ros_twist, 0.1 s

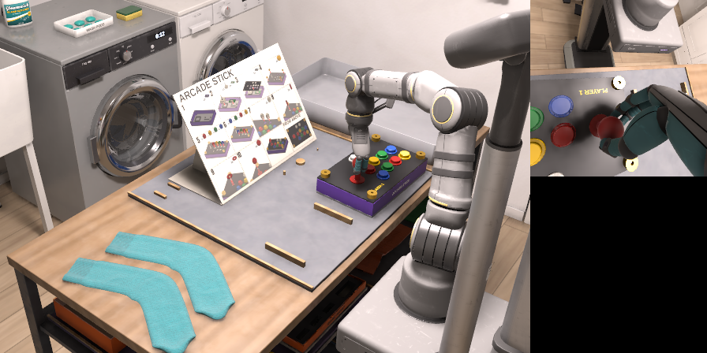R 374 -217 116, 27 -37 -89, -52 72 -45, 28, tips 12 19 104, 18 60 105, 3 60 105. Base. Camera -305 1063 1023, 50 -66 -55, -79 -61 1

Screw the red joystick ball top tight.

twist: {linear: {x: 0.004, y: -0.002, z: -0.001}, angular: {x: 0.03, y: -0.07, z: -2.08}}
gripper: {position: 0.013}
thumb: {thumb_x: 0.004, thumb_y: -0.015, thumb_z: 0.009}
index: {index_x: -0.005, index_y: 0.013, index_z: 0.001}
middle: {middle_x: 0.000, middle_y: 0.010, middle_z: 0.002}
cmd_vel: {linear: {x: 0.000, y: 0.000}, angular: {z: 0.00}}
